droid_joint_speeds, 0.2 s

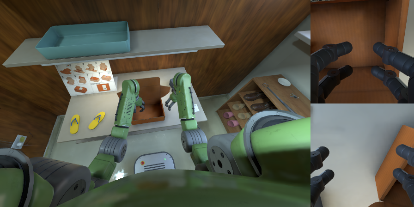R joints 2 -17 60 71 118 151 4, 466 -207 127, 0 1 -100, -38 92 1, 88, tips 18 -51 147, 18 52 147, -18 52 147, -18 -50 147. L joints -18 -12 59 63 126 140 50, 475 68 112, 1 0 -100, 8 100 0, 26, tips 19 21 147, 18 -21 146, -18 -21 146, -18 21 146. Torso joints 761. Base. Camera 99 -10 792, 51 -7 -86, -14 -99 0

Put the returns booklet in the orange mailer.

[0.50, -0.13, 0.21, -0.22, 0.26, -0.34, -1.47, 0.25, 0.000, 0.000, 0.000, 0.000, 0.000, 0.000, 0.000, 0.000, 0.000, 0.000, 0.000, 0.000, 0.26, -0.33, 0.63, -0.18, -0.19, 0.28, -1.32, 0.79, 0.000, 0.000, 0.000, 0.000, 0.000, 0.000, 0.000, 0.000, 0.000, 0.000, 0.000, 0.000, 0.001, -0.002, 0.001, 0.00]
